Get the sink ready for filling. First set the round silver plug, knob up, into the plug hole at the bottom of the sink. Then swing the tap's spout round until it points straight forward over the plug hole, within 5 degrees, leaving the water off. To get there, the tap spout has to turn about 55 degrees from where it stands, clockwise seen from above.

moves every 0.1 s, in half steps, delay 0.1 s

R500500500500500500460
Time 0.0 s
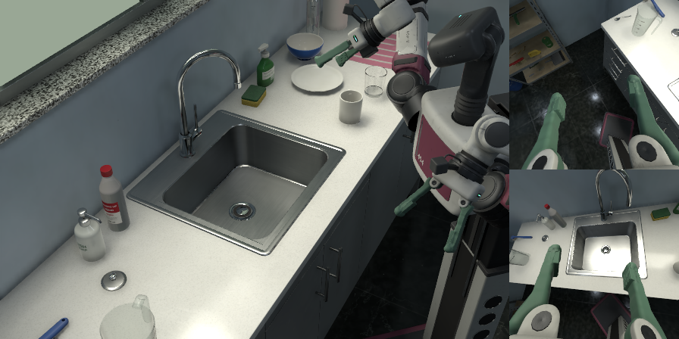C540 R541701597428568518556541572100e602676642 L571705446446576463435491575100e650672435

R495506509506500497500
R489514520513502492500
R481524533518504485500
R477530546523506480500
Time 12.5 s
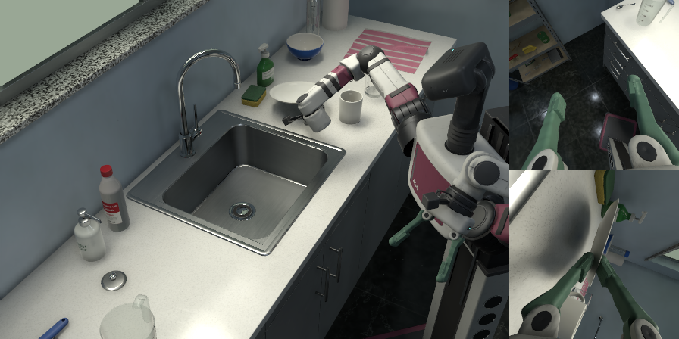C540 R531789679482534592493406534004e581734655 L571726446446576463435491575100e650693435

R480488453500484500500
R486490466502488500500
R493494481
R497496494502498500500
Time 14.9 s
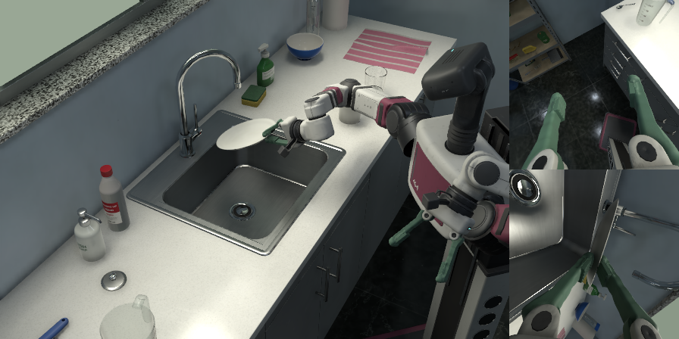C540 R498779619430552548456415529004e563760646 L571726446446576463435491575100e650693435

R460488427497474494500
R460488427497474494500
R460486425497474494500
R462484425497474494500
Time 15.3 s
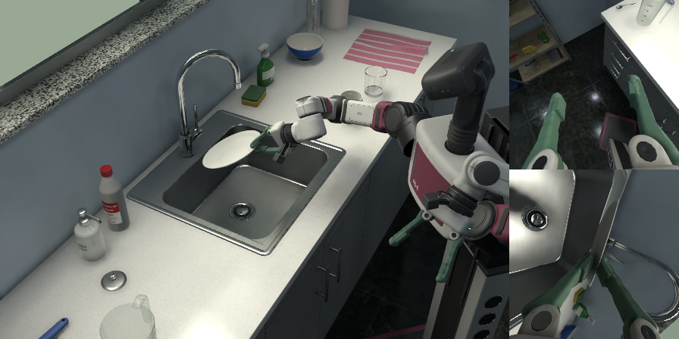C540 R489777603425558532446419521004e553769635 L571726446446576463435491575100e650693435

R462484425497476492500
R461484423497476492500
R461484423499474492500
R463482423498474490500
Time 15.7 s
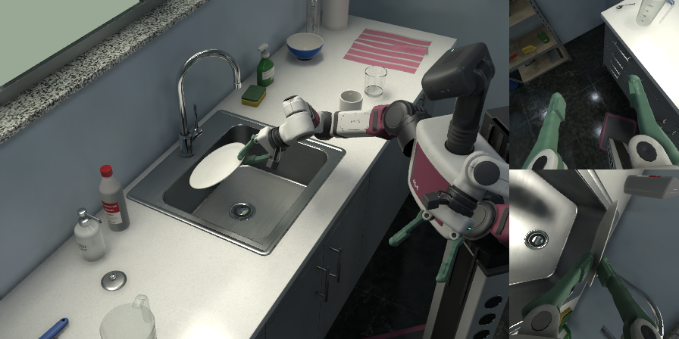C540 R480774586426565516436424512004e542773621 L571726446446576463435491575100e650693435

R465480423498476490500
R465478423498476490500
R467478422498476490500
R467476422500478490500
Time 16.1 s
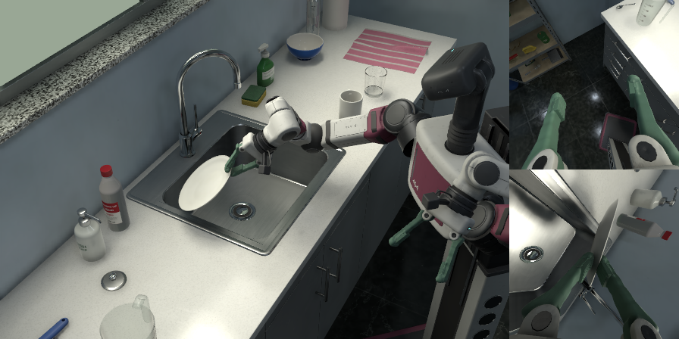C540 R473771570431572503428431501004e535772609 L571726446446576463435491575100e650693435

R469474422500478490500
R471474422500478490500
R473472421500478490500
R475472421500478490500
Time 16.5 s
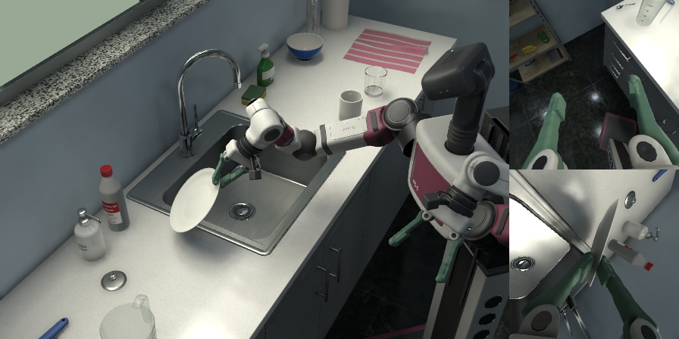C540 R465765550441580491422440485004e526763589 L571726446446576463435491575100e650693435

R477472423500480490500
R481470422500480490500
R487470421502480489500
R492472424503482491500
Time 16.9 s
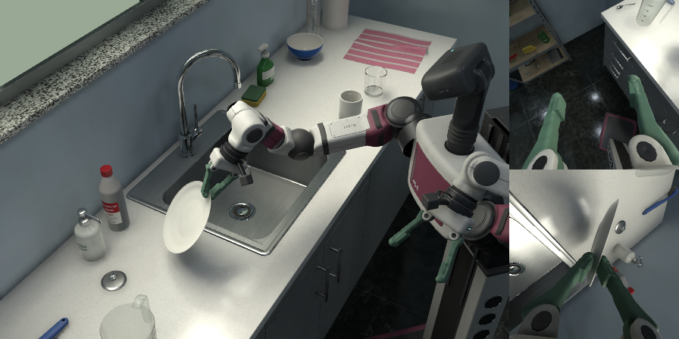C540 R461761534450585484419447473004e523753578 L571726446446576463435491575100e650693435

R498476436503484493500
R503482453503488495500
R502488473502494498500
R501492492
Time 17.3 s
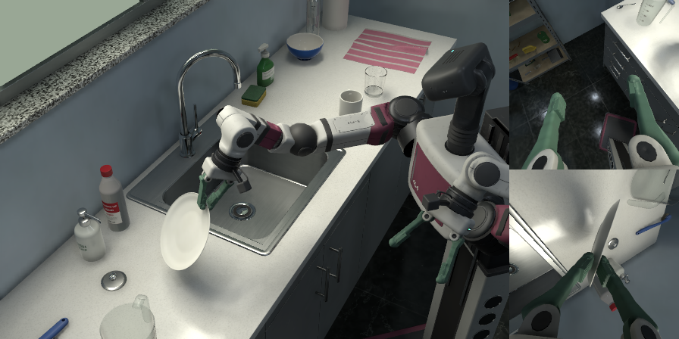C540 R461757520458589482420454462004e523738565 L571726446446576463435491575100e650693435

hold
hold
R500498502498500500500
hold
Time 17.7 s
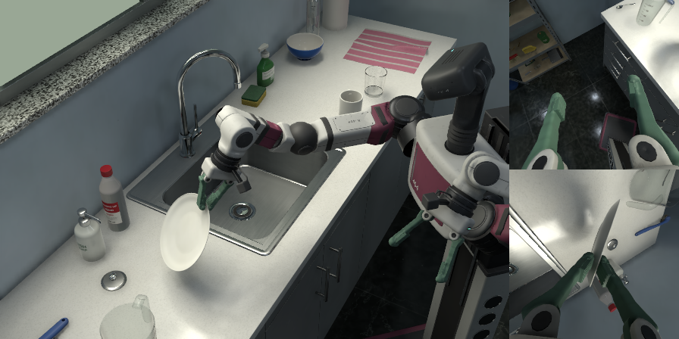C540 R460756521458589481420454462004e523738565 L571726446446576463435491575100e650693435

R502496500498500502500
hold
hold
R500498500494510499500
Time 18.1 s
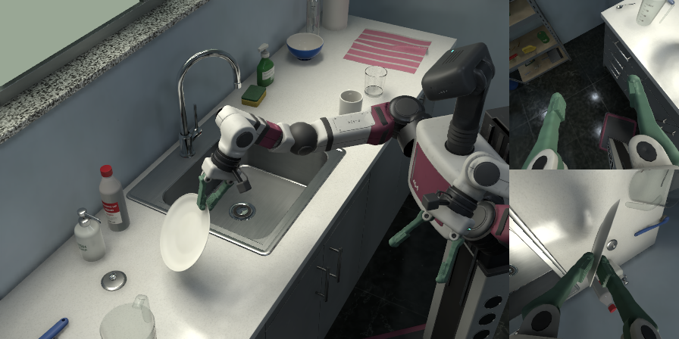C540 R461756520458589480420453462004e523738565 L571726446446576463435491575100e650693435

R500496500489520498500
R502496500485528496500
R502496500481536493500
R502498500478544491500
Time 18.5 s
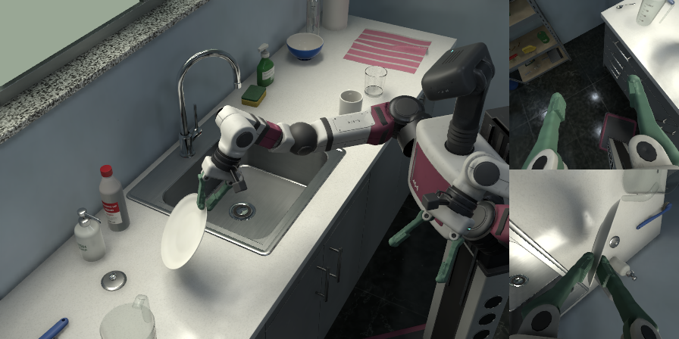C540 R460756520458588480413454481004e523739565 L571726446446576463435491575100e650693435

R500496502476548492500
R502496502476548492500
R502496500474548490500
R502498500474548490500
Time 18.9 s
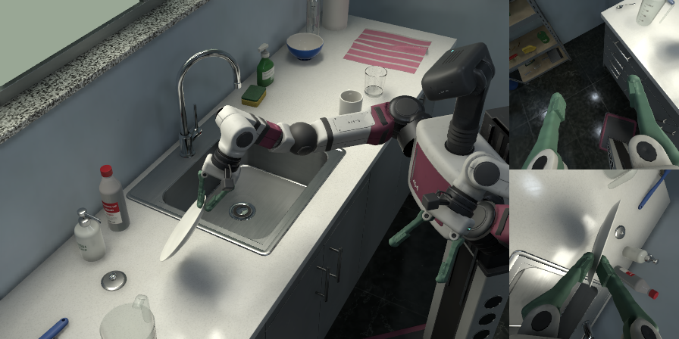C540 R460756520458588480410462522004e523739565 L571726446446576463435491575100e650693435

R500496502476548492500
R500496502476548492500
R502496500476548492500
R502496500476548490500
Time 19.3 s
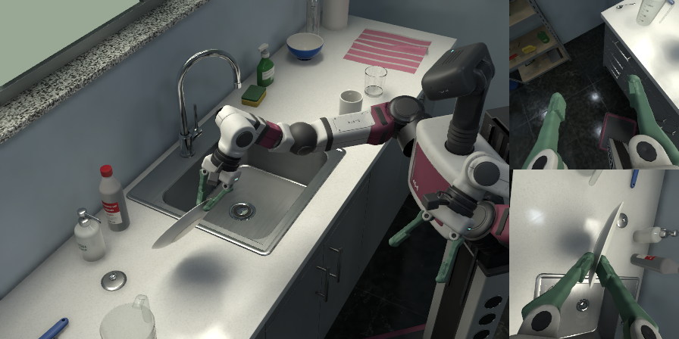C540 R460756521457588480423477560004e523739566 L571726446446576463435491575100e650693435

R502498500476548490500
R502496500476550492500
R502498500476550492500
R502496500476548490500
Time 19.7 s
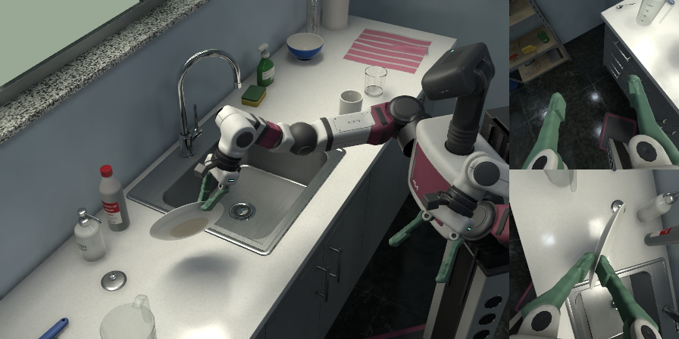C540 R460756520457588480455498589003e523739565 L571726446446576463435491575100e650693435

R500496500476548490500
R500496502476548492500
R502498502476548492500
R502498502476550490500
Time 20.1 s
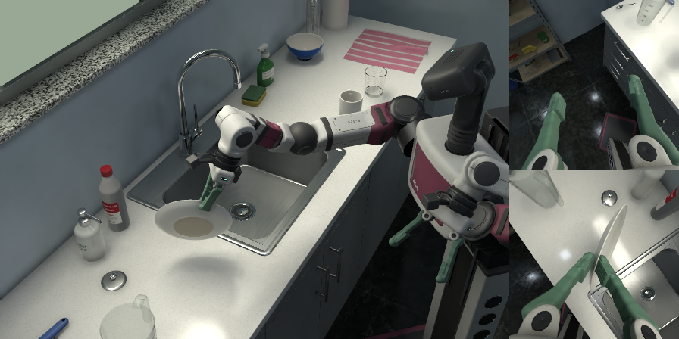C540 R460756520457588480487516598003e523739565 L571726446446576463435491575100e650693435

R502496500476550490500
R502496500476548492500
R502496500476548492500
R502498500476548490500
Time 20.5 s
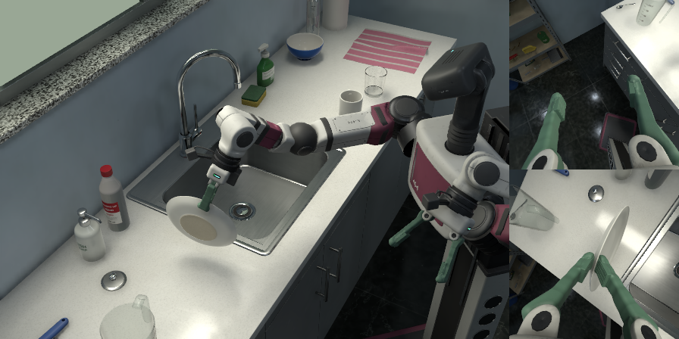C540 R460756520457588480530535589003e523739565 L571726446446576463435491575100e650693435

R502496500476548490500
R500496502478548489500
R500496502478548489500
R502498500478546491500
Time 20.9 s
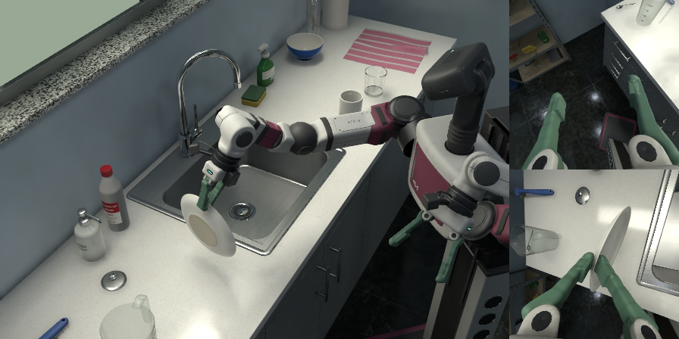C540 R460756520458588480563544563003e523738565 L571726446446576463435491575100e650693435

R502498500481542493500
R502498502485532492500
R502496502489522494500
R502496500494512499500
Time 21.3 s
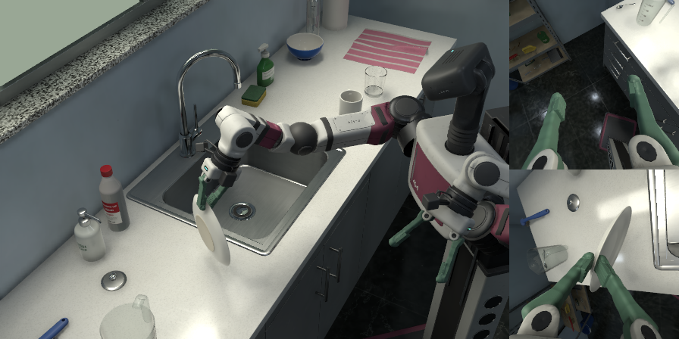C540 R460756520458589480579546539003e523738565 L571726446446576463435491575100e650693435

hold
R502498500500500500500
hold
hold
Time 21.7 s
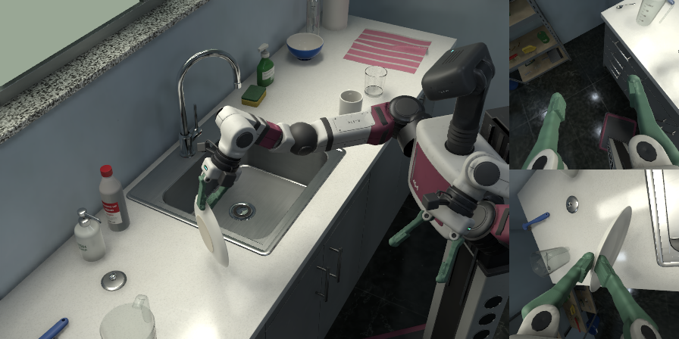C540 R460756520457588481580547538003e523738565 L571726446446576463435491575100e650693435

hold
hold
R502496502
hold
R504496501
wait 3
R492488501497500505500
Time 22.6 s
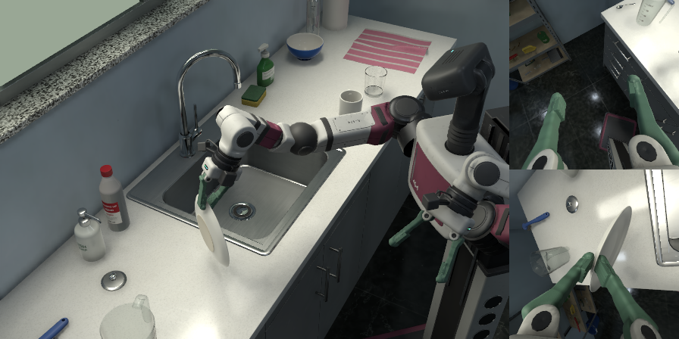C540 R461756521457588481580547538003e523739565 L571726446446576463435491575100e650693435

R484480503494500511500
R478472503491502520500
R472468502490502524500
R468464503490502524500
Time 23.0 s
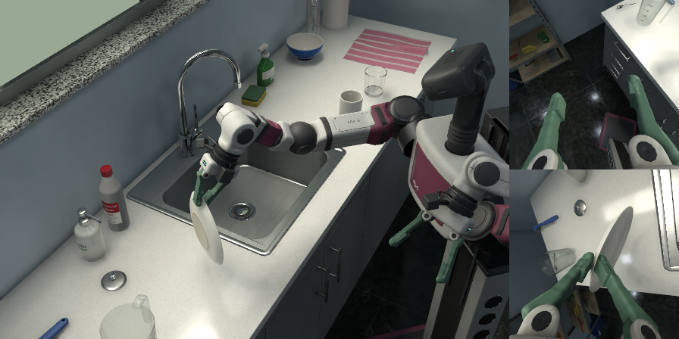C540 R457753521450584477576555535003e522739567 L571726446446576463435491575100e650693435

R466462503488502524500
R466462503488502526500
R468462503490500526500
R468462503490500526500
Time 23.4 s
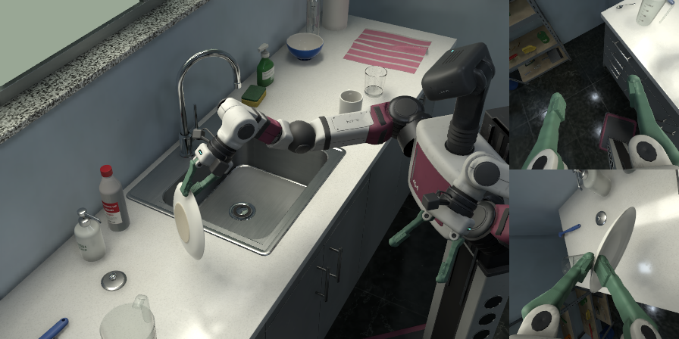C540 R449745521436571471565571529003e522741570 L571726446446576463435491575100e650693435

R468462505488502526500
R470462505488502526500
R470462503488502526500
R468462503490502526500
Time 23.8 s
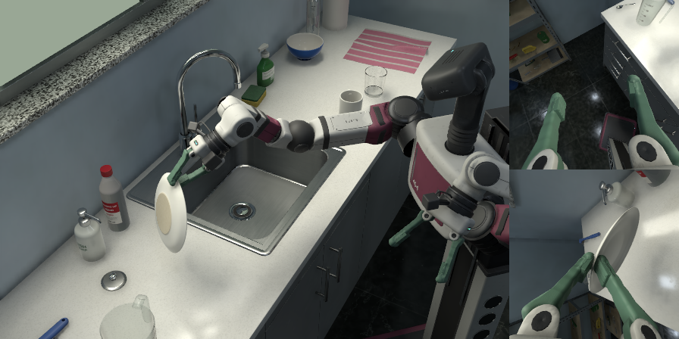C540 R441736522422553466548585521003e522742573 L571726446446576463435491575100e650693435

R468462505490502526500
R470460505490502526500
R472464504490502526500
R478468503491502522500
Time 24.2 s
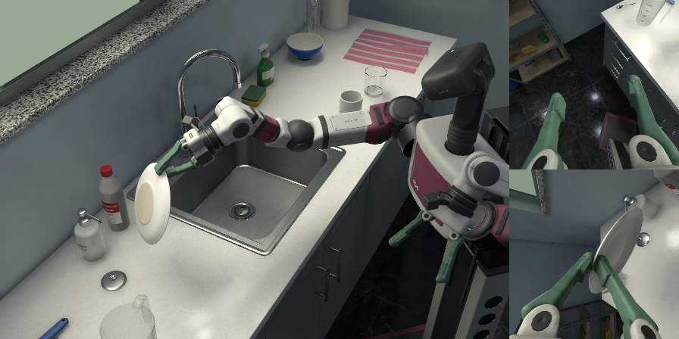C540 R433728523413534464532594513003e521742574 L571726446446576463435491575100e650693435

R484478503492500515500
R492486501496500511500
hold
hold
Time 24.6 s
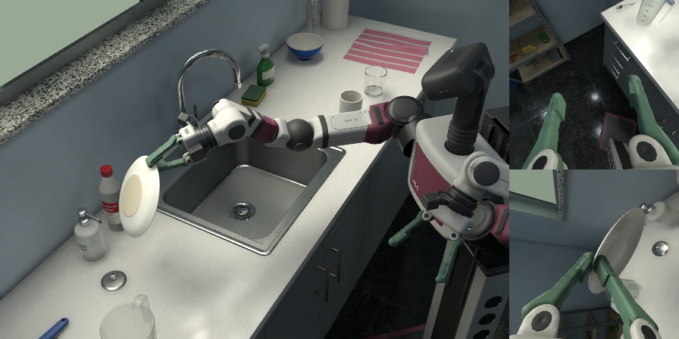C540 R430725523410524464523597509003e521742574 L571726446446576463435491575100e650693435

hold
hold
R502496500
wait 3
R504500499 L502502500
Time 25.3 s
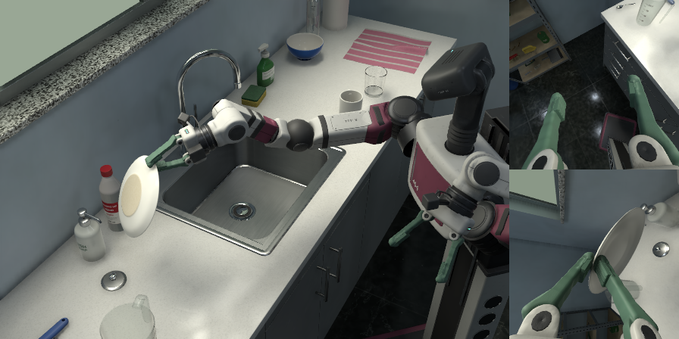C540 R430725523410525464523597509003e521742574 L571726446446576463435491575100e650693435

R504510499e500512500 L502512500e500514502
R502522500e500524500 L502526500e503528504
R500534500e500536500 L502536500e500538502
R500544500e500546502 L502546500e497542496
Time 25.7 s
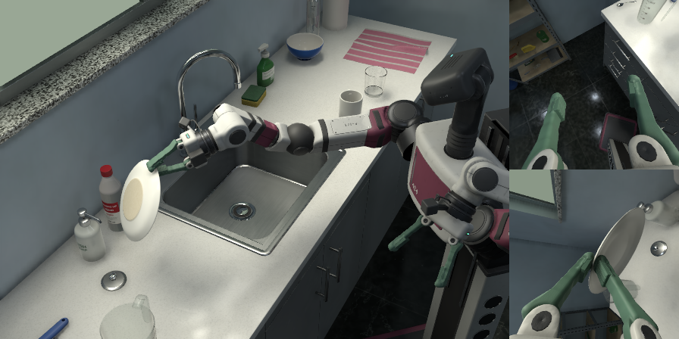C540 R430730523410525464523597509003e521748574 L571732446446576463435491575100e650698435

R502548500e500548502 L502550502e497544492
R502540500e500542502 L502542502e497540496
R502534502e500538500 L502538500e500538498
R504534501e500538500 L502538500e500540500
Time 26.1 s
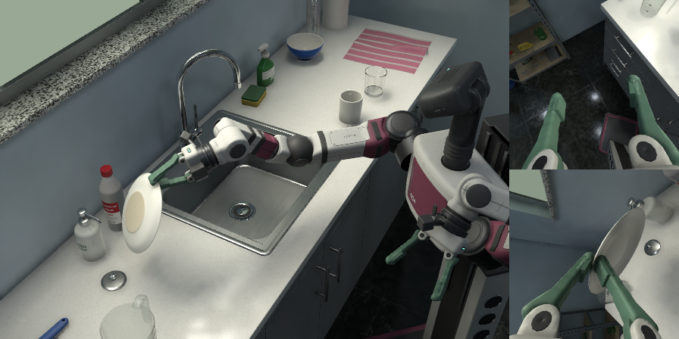C540 R430740523410525464523597509003e522755574 L571741446446576463435491575100e650705434

R504536501e500540500 L502538502e500540502
R502536500e500538500 L502536502e502538502
R502534500e500536500 L502536500e500538500
R502532500e500536500 L502536500e500538500
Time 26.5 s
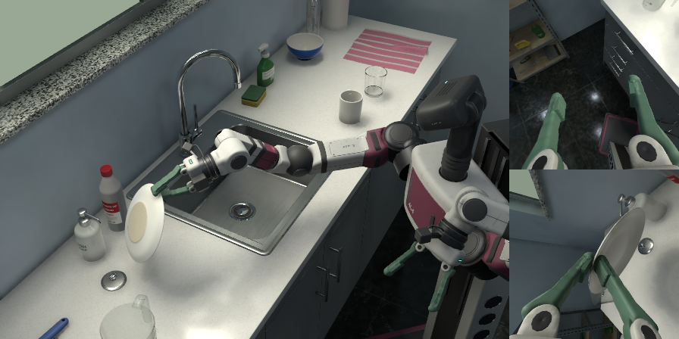C540 R430749523410525464523597509003e522766574 L571751446446576463435491575100e650716434

R502534502e500538500 L502538500e500538500
R502534502e500538500 L502536500e500538502
R502532502e500536500 L502534502e503538504
R502524500e500530498 L502528502e505536507
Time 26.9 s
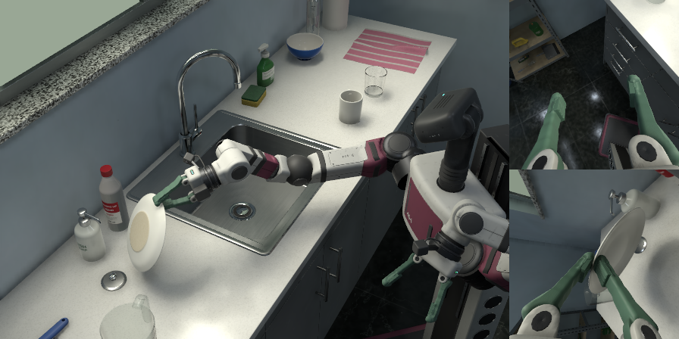C540 R430757523410525464523597509003e522773574 L571758446446576463435491575100e650723434

R502514500 L502516500e503524508
L502504500
hold
hold
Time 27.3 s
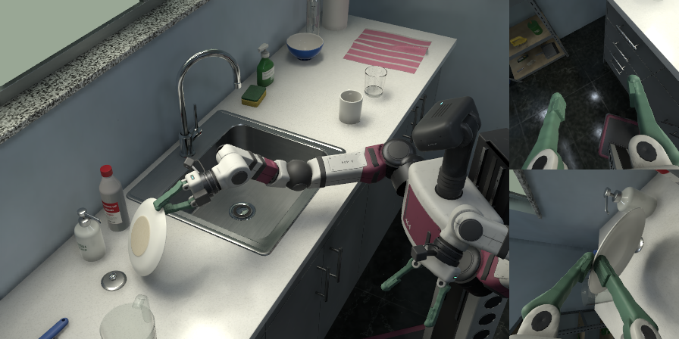C540 R430760523410524464523597509003e521777574 L571761446446576463435491575100e650728435

hold
hold
R493504497497500507500
R487508494496500513500
R483514493494502515500
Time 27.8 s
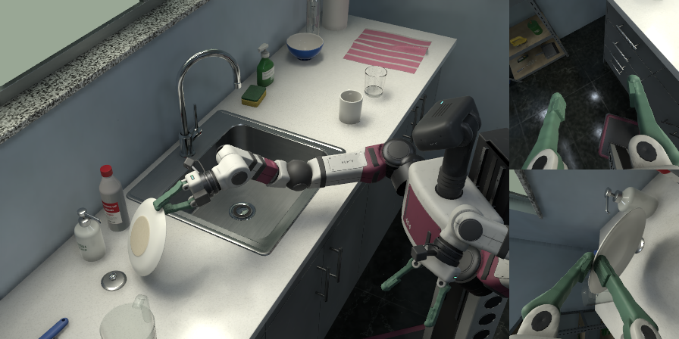C540 R429760523410523463521597509003e522778573 L571761446446576463435491575100e650728435

R480518491493502517500
R478518489493500519500
R478516491493500517500
R480516491493502517500
